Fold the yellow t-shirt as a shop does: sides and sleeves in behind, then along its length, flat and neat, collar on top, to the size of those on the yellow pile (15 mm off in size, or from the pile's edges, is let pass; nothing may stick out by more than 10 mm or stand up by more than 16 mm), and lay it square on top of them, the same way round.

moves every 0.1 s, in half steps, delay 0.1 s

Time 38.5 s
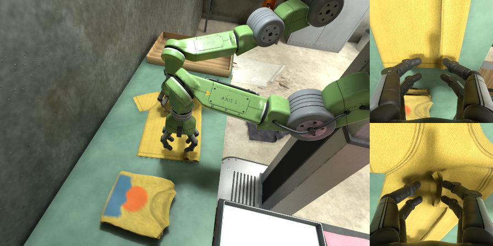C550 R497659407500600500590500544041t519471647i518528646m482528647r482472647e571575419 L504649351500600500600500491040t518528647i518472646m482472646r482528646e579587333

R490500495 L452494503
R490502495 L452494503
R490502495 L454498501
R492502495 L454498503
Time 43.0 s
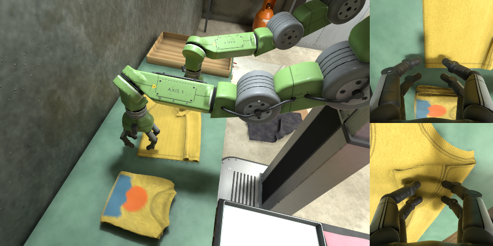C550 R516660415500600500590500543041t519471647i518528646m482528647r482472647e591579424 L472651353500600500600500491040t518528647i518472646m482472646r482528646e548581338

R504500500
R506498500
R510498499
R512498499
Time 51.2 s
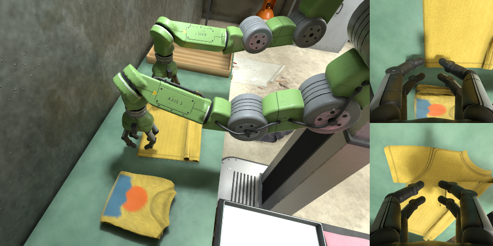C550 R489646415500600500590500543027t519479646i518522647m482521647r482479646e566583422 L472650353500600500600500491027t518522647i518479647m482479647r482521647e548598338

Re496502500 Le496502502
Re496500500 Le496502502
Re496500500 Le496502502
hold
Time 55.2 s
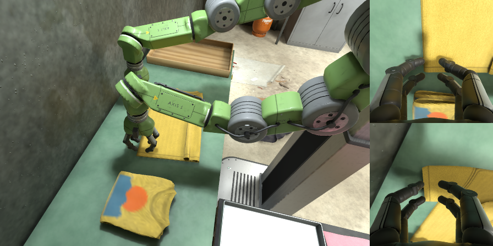C550 R461655415500600500590500544027t519479646i518522647m482521647r482479646e534566420 L473656353500600500600500491027t518522647i518479647m482479647r482521647e549600339

hold
hold
L502496502
R506496502
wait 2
R504498502e494484500 Le494508500
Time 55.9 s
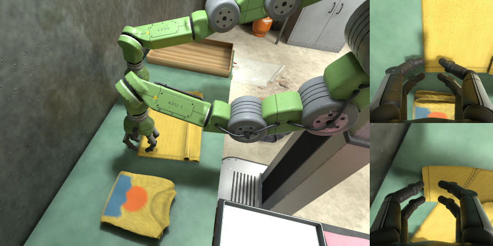C550 R461655415500600500590500544027t519479646i518522647m482521647r482479646e534566420 L473655354500600500600500491027t518522647i518479647m482479647r482521647e548600339

R506498502e486466501
Re488464501
Re492476501
hold
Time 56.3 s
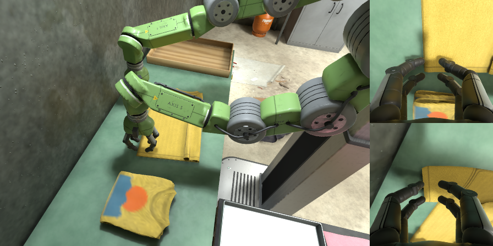C550 R461655415500600500590500544027t519479646i518522647m482521647r482479646e532560420 L472655353500600500600500491027t518522647i518479647m482479647r482521647e548601339

Re496494500 L504498500e494508500
Le494510500
hold
Re496494500 Le494506502
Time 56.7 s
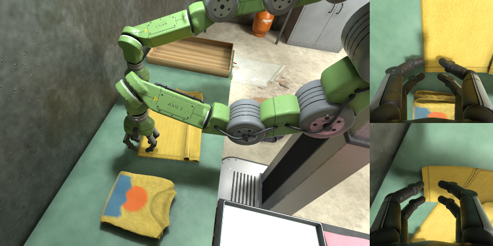C550 R461655415500600500590500544027t519479646i518522647m482521647r482479646e531558420 L473656353500600500600500491027t518522647i518479647m482479647r482521647e548603339

hold
Re496496502 Le494508502
hold
Re498502502 Le494510502
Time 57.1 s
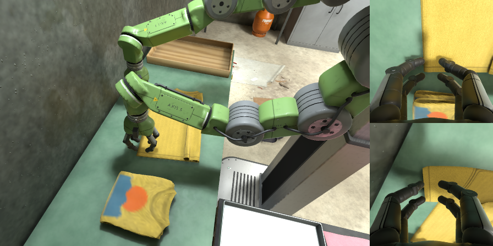C550 R461655415500600500590500544027t519479646i518522647m482521647r482479646e530556420 L473655353500600500600500491027t518522647i518479647m482479647r482521647e548604339

hold
Re500506502 Le494510502
Re500506502 Le492506503
Re500510502 Le492508503
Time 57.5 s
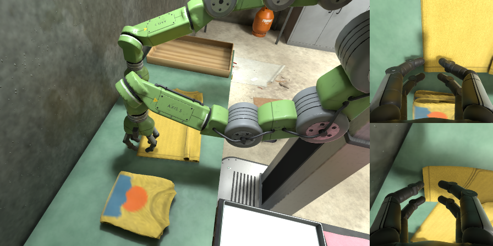C550 R461655415500600500590500544027t519479646i518522647m482521647r482479646e529554420 L473655353500600500600500491027t518522647i518479647m482479647r482521647e548606339

Re500508500 Le492506503
Re500508500 Le494504502
Re500508500 Le494504502
Re500508500 Le494502502
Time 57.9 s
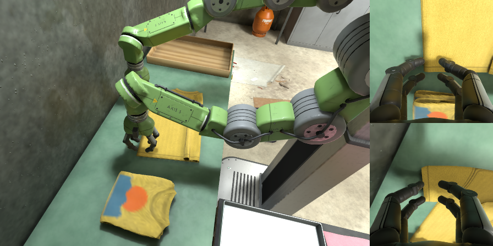C550 R461655415500600500590500544027t519479646i518522647m482521647r482479646e529554420 L473655353500600500600500491027t518522647i518479647m482479647r482521647e547608339

Re500508500 Le494502502
hold
Re500510502 Le494502502
hold
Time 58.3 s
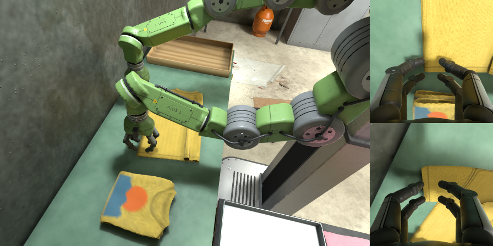C550 R462655415500600500590500544027t519479646i518522647m482521647r482479646e529554420 L473655353500600500600500491027t518522647i518479647m482479647r482521647e547609339

hold
hold
R502502500 L502500502
R500504500 L502502502
R500506500 L502502502500502500500
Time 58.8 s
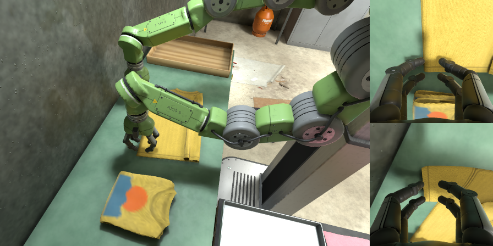C550 R461655415500600500590500544027t519479646i518522647m482521647r482479646e529555420 L473655353500600500600500491027t518522647i518479647m482479647r482521647e547609339

hold
R504500502
hold
hold
hold
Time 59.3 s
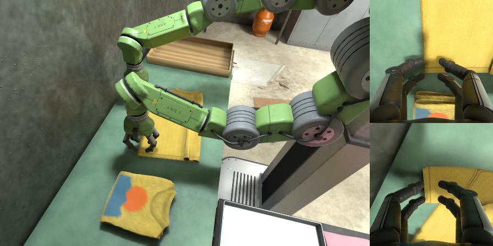C550 R461656415500600500590500544027t519479646i518522647m482521647r482479646e530557420 L473656354500600500599500490027t518522647i518479647m482479647r482521647e547609339

hold
R506498502
hold
R506498502
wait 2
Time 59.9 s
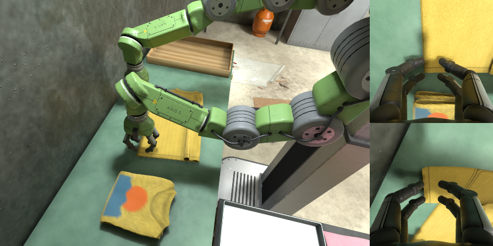C550 R461656415500600500590500544027t519479646i518522647m482521647r482479646e530557420 L473656354500600500599500490027t518522647i518479647m482479647r482521647e547609339

R504504502 L502506500
R504512502 L502514500
R506516502 L502518500
R504514500 L502514502
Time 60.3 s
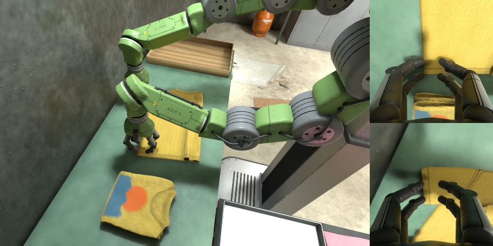C550 R461658416500600500590500544027t519479646i518522647m482521647r482479646e530559420 L473658353500600500599500490027t518522647i518479647m482479647r482521647e547610339

R504512500 L504514502
R506512502 L504512500
R504508502 L502510500
R504506502 L502506500
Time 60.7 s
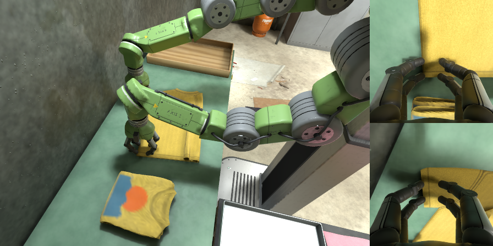C550 R461661415500600500590500544027t519479646i518522647m482521647r482479646e530563420 L473661353500600500599500490027t518522647i518479647m482479647r482521647e548611339

R504504502 L502504502
hold
Rr500499500 L502504502
hold
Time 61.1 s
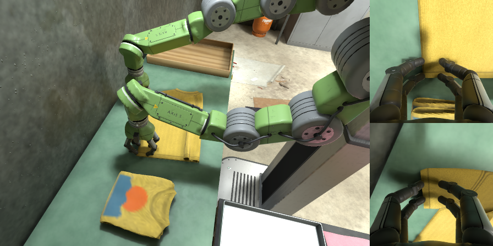C550 R461662415500600500590500544027t519479646i518522647m482521647r482479646e531565420 L473662353500600500599500490027t518522647i518479647m482479647r482521646e548611339

hold
R508502501t500502500i500497500m500497500r500502500 L506502500t500497500i500503500m500503500r500498500
R510500503t500505500i500495500m500495500r500504500 L510502499t500495500i500505500m500505500r500495500
R512500505i500495500m500495500 L512502499t500495500i500505500
R514500505t500505500i500495500m500495500r500504500 L512502501t500495500i500505500m500505500r500496500
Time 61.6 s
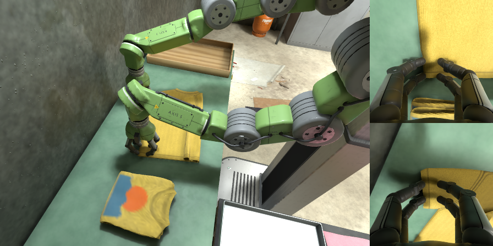C550 R462662416500600500590500544020t519482646i518518647m482518647r482481646e531564420 L473662353500600500599500490020t518518647i518482647m482482647r482518646e548611339

R514500505t500505500i500495500m500495500r500504500 L512502501t500495500i500505500m500505500r500496500
R512500505t500505500i500495500m500495500r500504500 L512502499t500495500i500505500m500505500r500496501
R510500503t500505500i500495500m500495500r500504500 L510502499t500495500i500505500m500505500r500497501
Rt500505500i500496500m500496500r500504500 Lt500496500i500505500m500505500r500496501
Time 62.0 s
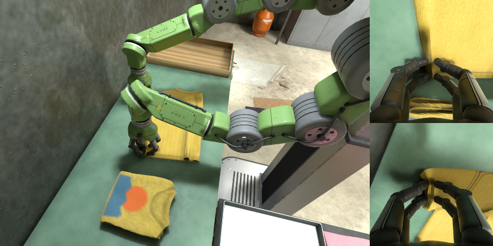C550 R463662417500600500590500544008t519488646i518512646m482512646r482485646e530559421 L475662353500600500599500490008t518511646i518487647m482488647r482512646e550612338

R506500502t500505500i500495500m500495500r500504500 Lt500496500i500505500m500505500r500496500
Rt500505500i500495500m500495500r500504500 Lt500495500i500506500m500505500r500495500
Rt500505500i500495500m500495500r500504500 Lt500495500i500506500m500506500r500495500
R502502500t500506500i500494500m500495500r500504501 Lt500494499i500507499m500506499r500495500
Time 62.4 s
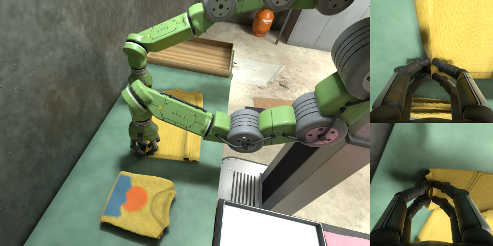C550 R464662417500600500590500544001t519492647i518509647m482507647r482489646e530558421 L475662353500600500599500490001t518508647i518491648m482492647r482509647e550612338

Rt500502499i500493499m500494500r500505500 Lt500499499i500503499m500508499r500494500
Ri500497498m500493499r500506499 Li500503498r500495499
Ri500497498r500508499 Lt500493497i500511495m500510495r500492496
Rt500505498i500493498m500493497r500506498 Lt500488495i500516493m500515492r500486493
Rt500509496i500487495m500487494r500511495 Lt500486494i500520491m500519490r500482491
Rt500513495i500482492m500482491r500517492 Lt500486494
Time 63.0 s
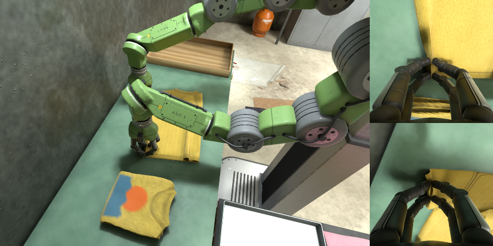C550 R464661417500600500590500544000t519492647i518508648m482506649r482490648e530558421 L475661353500600500599500490001t518508647i518491648m482493648r482508648e550612338

Rt500514494i500481491m500480490r500518491
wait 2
R504500500 L504504500
R504498500 L504502500
L504498500
L506494500
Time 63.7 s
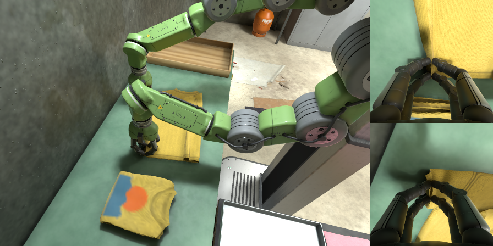C550 R464661417500600500590500544000t519493648i518508648m482506648r482490648e530558421 L475661353500600500599500490001t518508648i518491648m482493648r482508647e550612338

R504498500 L506494500
hold
L502496502
hold
